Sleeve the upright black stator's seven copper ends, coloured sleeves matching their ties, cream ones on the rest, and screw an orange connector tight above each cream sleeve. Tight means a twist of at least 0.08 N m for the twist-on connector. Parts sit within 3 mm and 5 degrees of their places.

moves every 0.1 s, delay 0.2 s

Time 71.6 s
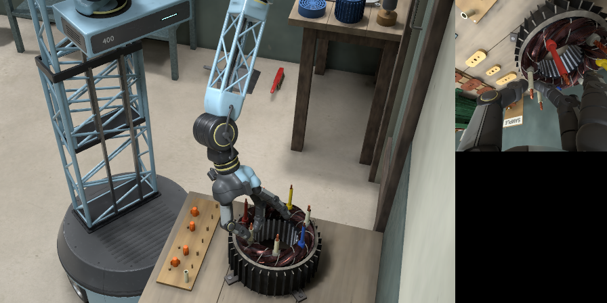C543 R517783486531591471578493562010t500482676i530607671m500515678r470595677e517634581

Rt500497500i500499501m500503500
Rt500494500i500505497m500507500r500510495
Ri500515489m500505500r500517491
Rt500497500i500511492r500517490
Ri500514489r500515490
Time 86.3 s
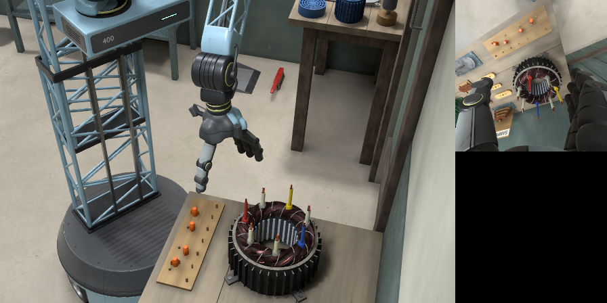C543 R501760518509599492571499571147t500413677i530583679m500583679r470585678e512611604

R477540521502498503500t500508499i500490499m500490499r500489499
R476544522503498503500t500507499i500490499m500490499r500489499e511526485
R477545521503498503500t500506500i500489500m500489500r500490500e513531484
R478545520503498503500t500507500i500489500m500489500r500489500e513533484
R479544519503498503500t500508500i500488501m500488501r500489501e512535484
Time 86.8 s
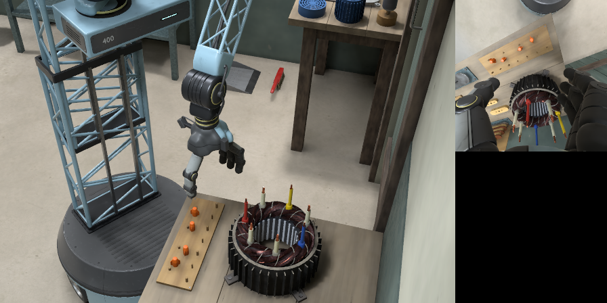C543 R490780528505600496569500573119t500426676i530568678m500567678r470568678e517623596

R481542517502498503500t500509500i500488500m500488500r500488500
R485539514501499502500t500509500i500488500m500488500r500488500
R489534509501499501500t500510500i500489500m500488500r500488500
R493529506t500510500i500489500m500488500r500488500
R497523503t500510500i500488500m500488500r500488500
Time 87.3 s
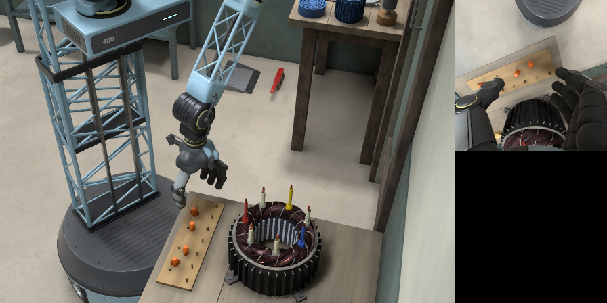C543 R480804537500600500566500575088t500437676i530550678m500548678r470549678e523640589

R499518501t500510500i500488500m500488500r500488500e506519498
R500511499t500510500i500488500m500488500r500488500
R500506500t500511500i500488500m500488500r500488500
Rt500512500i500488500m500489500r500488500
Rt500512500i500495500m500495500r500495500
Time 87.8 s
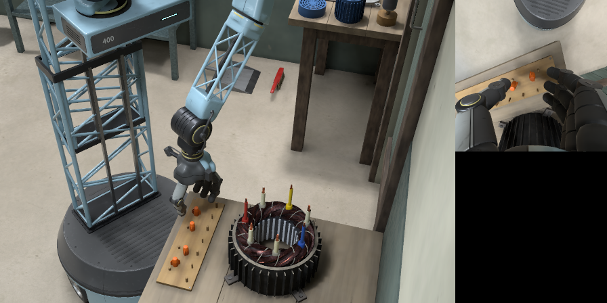C543 R479812538500600500566500575057t500451676i530533678m500531678r470532678e525649587

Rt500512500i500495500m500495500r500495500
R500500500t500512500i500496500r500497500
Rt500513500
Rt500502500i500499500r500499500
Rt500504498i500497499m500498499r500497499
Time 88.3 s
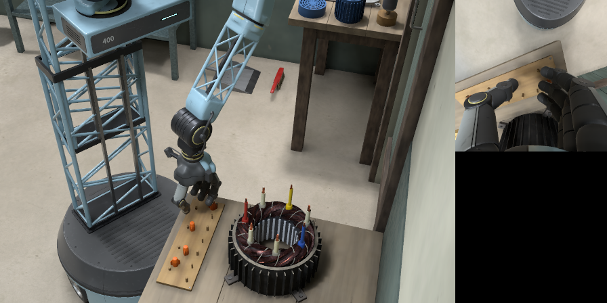C543 R479813538500600500566500575035t500465676i530525678m500524678r470524678e525649587

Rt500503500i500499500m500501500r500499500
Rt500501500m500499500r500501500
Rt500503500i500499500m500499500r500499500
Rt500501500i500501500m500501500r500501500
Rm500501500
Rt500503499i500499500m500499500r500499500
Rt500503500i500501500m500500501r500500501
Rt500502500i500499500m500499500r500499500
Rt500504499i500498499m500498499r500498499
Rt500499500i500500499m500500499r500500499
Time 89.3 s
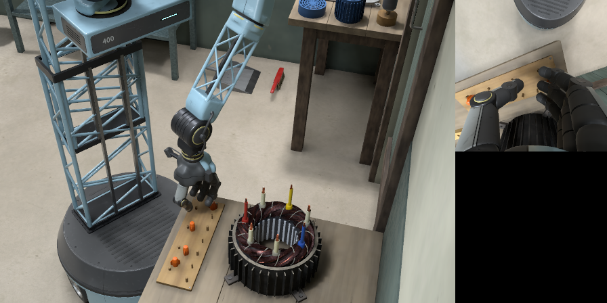C543 R479813538500600500566500575025t500475675i530523678m500522678r470523678e525649587

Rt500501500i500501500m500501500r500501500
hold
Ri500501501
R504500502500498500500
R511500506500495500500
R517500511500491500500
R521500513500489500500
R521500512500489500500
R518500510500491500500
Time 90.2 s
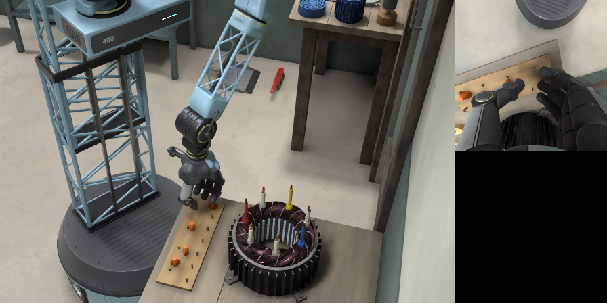C543 R485813541500600500557500582024t500475675i530523678m500523678r470523678e527648592

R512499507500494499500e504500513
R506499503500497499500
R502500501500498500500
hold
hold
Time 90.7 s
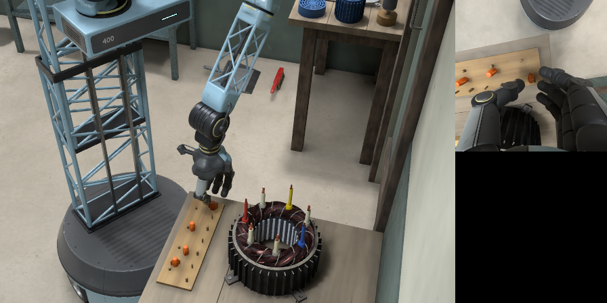C543 R491812545500600500549500587024t500475675i530523678m500523678r470523678e528648598

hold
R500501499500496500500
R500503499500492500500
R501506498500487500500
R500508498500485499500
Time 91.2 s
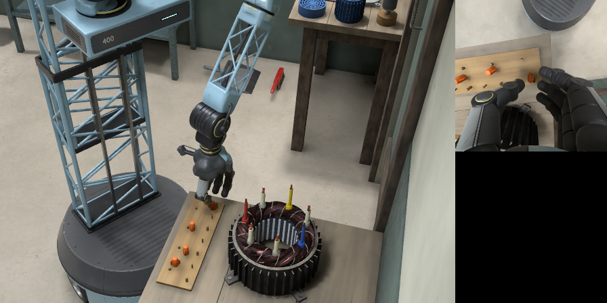C543 R491813544500600500543500590024t500475675i530523678m500523678r470523678e529649598

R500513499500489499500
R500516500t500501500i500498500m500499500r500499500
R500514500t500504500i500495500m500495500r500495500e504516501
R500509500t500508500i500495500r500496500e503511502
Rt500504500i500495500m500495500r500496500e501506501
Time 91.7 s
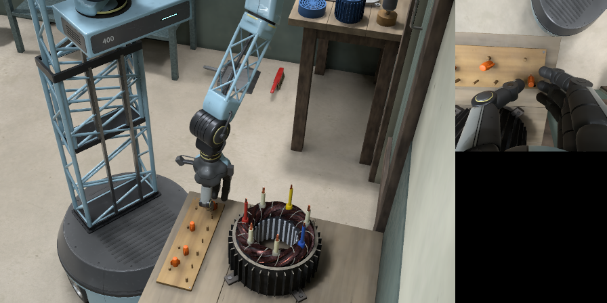C543 R491820544501600500529499596021t500477675i530521678m500520678r470521678e531656598

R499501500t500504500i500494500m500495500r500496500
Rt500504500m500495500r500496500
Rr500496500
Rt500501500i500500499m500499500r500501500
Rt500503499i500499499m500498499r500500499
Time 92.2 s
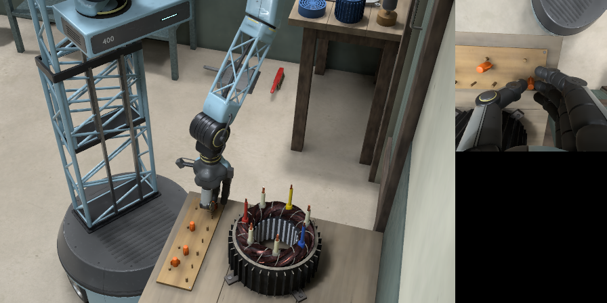C543 R491821544501600500529500596012t500482676i530514678m500516679r470516678e531658599

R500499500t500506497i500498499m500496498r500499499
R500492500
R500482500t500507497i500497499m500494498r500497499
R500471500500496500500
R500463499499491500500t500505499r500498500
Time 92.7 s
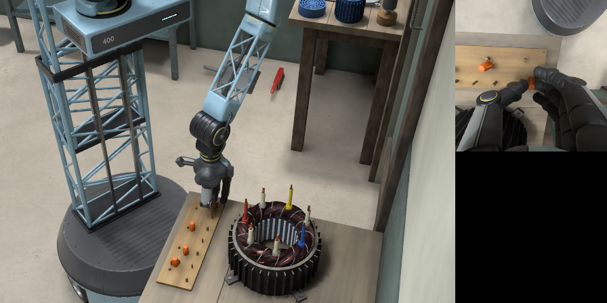C543 R491817544501600500529500596011t500484675i530512677m500517678r470515677e530654599

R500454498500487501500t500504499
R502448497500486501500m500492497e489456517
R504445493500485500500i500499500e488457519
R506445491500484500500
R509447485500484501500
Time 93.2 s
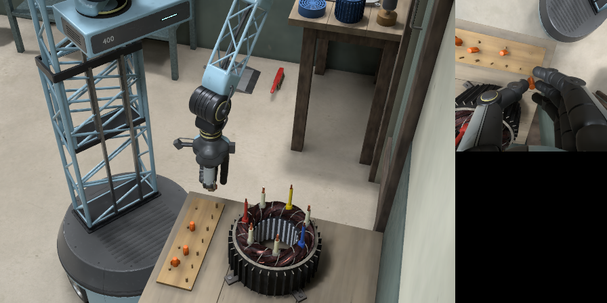C543 R492793542501600499508500600010t500484675i530511677m500517679r470513677e525633607

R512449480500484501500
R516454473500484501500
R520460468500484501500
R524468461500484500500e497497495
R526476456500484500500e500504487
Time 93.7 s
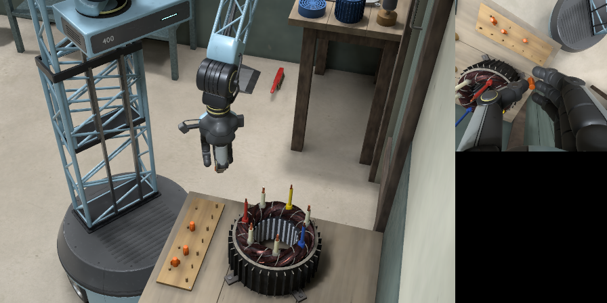C543 R499768531500600500478500598010t500484675i530510677m500517678r470513677e518617612

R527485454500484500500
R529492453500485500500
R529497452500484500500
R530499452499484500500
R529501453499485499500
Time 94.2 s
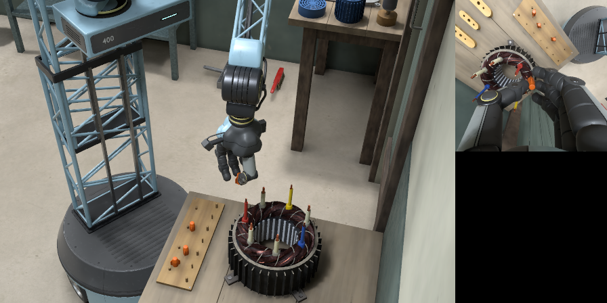C543 R514760507499600500451499587010t500484675i530510677m500517678r470513677e519623601

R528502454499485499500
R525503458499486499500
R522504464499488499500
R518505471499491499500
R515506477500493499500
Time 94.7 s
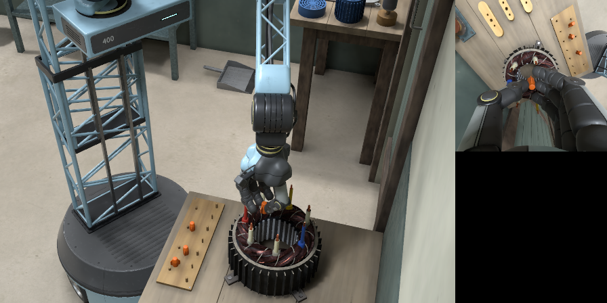C543 R528761485499600500430500572010t500484675i530510677m500517678r470513677e519634585

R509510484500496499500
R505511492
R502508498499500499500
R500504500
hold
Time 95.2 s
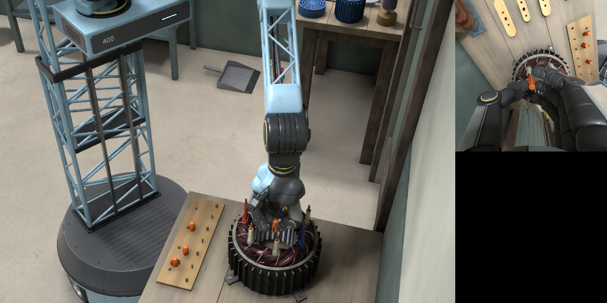C543 R532766477500600500426500567010t500484675i530510677m500517678r470513677e518641578

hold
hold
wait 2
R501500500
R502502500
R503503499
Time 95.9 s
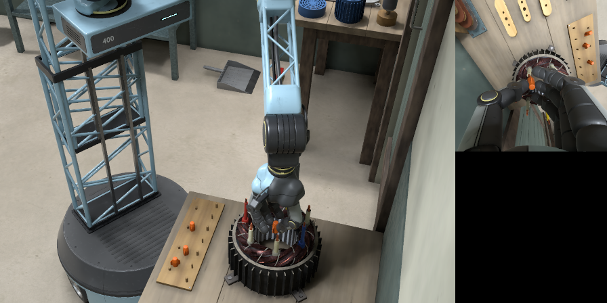C543 R532766477500600499426501567010t500484675i530510677m500517678r470513677e518641578

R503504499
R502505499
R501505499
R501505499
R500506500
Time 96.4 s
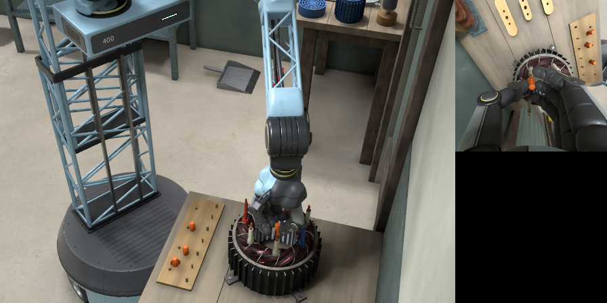C543 R534768477500600500426500567010t500484675i530510677m500517678r470513677e519643577

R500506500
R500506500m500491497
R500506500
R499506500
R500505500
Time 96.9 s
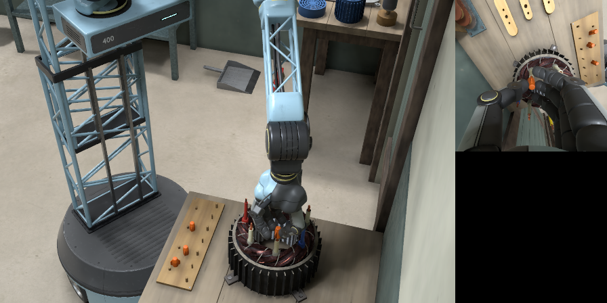C543 R534771477500600499426500567010t500484675i530510677m500517678r470513677e519645577

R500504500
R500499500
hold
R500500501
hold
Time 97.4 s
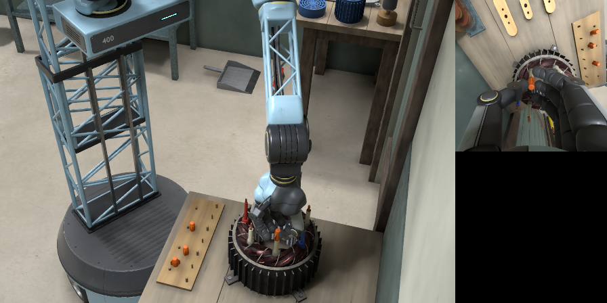C543 R534772477500600499426500567010t500483675i530510677m500516678r470513677e519645577

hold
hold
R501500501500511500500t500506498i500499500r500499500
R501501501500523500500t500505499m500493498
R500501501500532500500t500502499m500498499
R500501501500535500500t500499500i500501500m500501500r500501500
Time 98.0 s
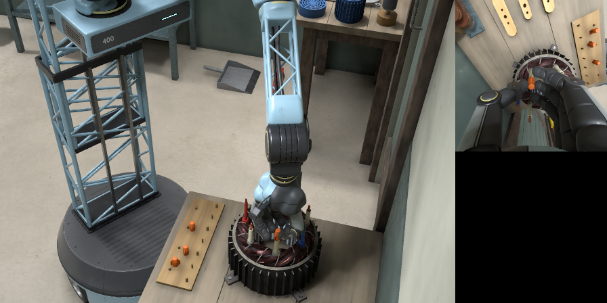C543 R534772477500600499433500574010t500483675i530510677m500516678r470512677e520647577

R500501501500530500500i500502500r500502500
R500500500500521499500t500499500m500501500
R500497500500505500500t500499500i500502500m500501500r500503500
R499495500500488500500t500497500i500504500m500503500r500504500
R500495500500471500500t500496500i500504500m500504500r500504500e491483493
